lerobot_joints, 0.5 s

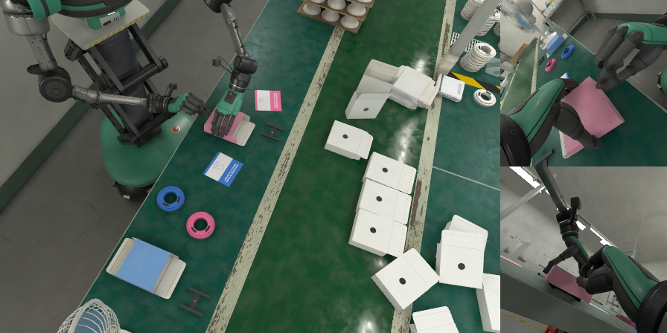R joints 16 17 -68 75 -118 -60 139, 448 47 51, 90 33 -28, 27 10 96, 0, tips 15 39 124, 16 57 125, 6 44 75, -10 40 66, -21 39 60. L joints 44 30 -51 77 78 -60 -53, 512 73 30, 1 -4 -100, -23 97 -4, 96, tips 14 15 121, 20 -112 120, 4 -110 123, -13 -108 121, -28 -105 102. Torso joints 291. Base. Camera 1061 -481 1039, -30 41 -86, 74 67 6
{"right_j1.pos": 15.6, "right_j2.pos": 17.5, "right_j3.pos": -67.9, "right_j4.pos": 75.3, "right_j5.pos": -117.9, "right_j6.pos": -59.9, "right_j7.pos": 138.6, "right_grip.pos": 0, "right_thumb_x.pos": 15.5, "right_thumb_y.pos": 38.6, "right_thumb_z.pos": 123.8, "right_index_x.pos": 15.9, "right_index_y.pos": 57.3, "right_index_z.pos": 125.3, "right_middle_x.pos": 6.5, "right_middle_y.pos": 43.6, "right_middle_z.pos": 74.5, "right_ring_x.pos": -9.6, "right_ring_y.pos": 39.7, "right_ring_z.pos": 65.8, "right_little_x.pos": -21.3, "right_little_y.pos": 38.9, "right_little_z.pos": 59.6, "left_j1.pos": 44.0, "left_j2.pos": 29.8, "left_j3.pos": -51.4, "left_j4.pos": 76.7, "left_j5.pos": 78.0, "left_j6.pos": -59.6, "left_j7.pos": -52.8, "left_grip.pos": 100, "left_thumb_x.pos": 14.2, "left_thumb_y.pos": 15.5, "left_thumb_z.pos": 120.5, "left_index_x.pos": 20.2, "left_index_y.pos": -112.5, "left_index_z.pos": 119.8, "left_middle_x.pos": 3.6, "left_middle_y.pos": -110.4, "left_middle_z.pos": 122.9, "left_ring_x.pos": -12.8, "left_ring_y.pos": -108.2, "left_ring_z.pos": 121.0, "left_little_x.pos": -28.0, "left_little_y.pos": -105.1, "left_little_z.pos": 101.8, "t1.pos": 291.3, "forward.pos": 0.0, "left.pos": 0.0, "turn_left.pos": 0.0}

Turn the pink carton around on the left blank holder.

{"right_j1.pos": 14.5, "right_j2.pos": 19.1, "right_j3.pos": -67.7, "right_j4.pos": 78.6, "right_j5.pos": -117.6, "right_j6.pos": -59.6, "right_j7.pos": 137.1, "right_grip.pos": 0, "right_thumb_x.pos": 15.5, "right_thumb_y.pos": 36.6, "right_thumb_z.pos": 123.8, "right_index_x.pos": 15.5, "right_index_y.pos": 57.5, "right_index_z.pos": 125.3, "right_middle_x.pos": 6.5, "right_middle_y.pos": 43.5, "right_middle_z.pos": 74.6, "right_ring_x.pos": -9.7, "right_ring_y.pos": 39.7, "right_ring_z.pos": 65.8, "right_little_x.pos": -21.0, "right_little_y.pos": 38.9, "right_little_z.pos": 59.7, "left_j1.pos": 43.9, "left_j2.pos": 29.7, "left_j3.pos": -51.6, "left_j4.pos": 76.5, "left_j5.pos": 77.8, "left_j6.pos": -59.5, "left_j7.pos": -52.8, "left_grip.pos": 100, "left_thumb_x.pos": 15.5, "left_thumb_y.pos": 10.5, "left_thumb_z.pos": 121.5, "left_index_x.pos": 21.2, "left_index_y.pos": -103.5, "left_index_z.pos": 122.8, "left_middle_x.pos": 3.7, "left_middle_y.pos": -109.3, "left_middle_z.pos": 122.3, "left_ring_x.pos": -12.8, "left_ring_y.pos": -104.1, "left_ring_z.pos": 122.1, "left_little_x.pos": -28.1, "left_little_y.pos": -105.1, "left_little_z.pos": 101.9, "t1.pos": 291.1, "forward.pos": 0.0, "left.pos": 0.1, "turn_left.pos": 0.0}
